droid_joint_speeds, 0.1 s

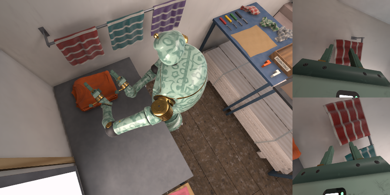R joints 25 -7 -62 81 -64 -106 29, 481 -15 1032, 83 -42 37, -33 16 93, 49. L joints 73 34 -111 81 -55 -74 84, 630 131 1028, 83 -42 37, -33 17 93, 49. Torso joints 362. Base. Camera 87 486 1996, 9 -36 -93, -97 -26 1

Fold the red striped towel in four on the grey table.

[0.00, 0.00, 0.00, 0.00, 0.00, 0.00, 0.00, 0.55, 0.00, 0.01, 0.00, 0.01, 0.00, 0.00, 0.00, 0.55, 0.000, 0.029, -0.037, -0.02]
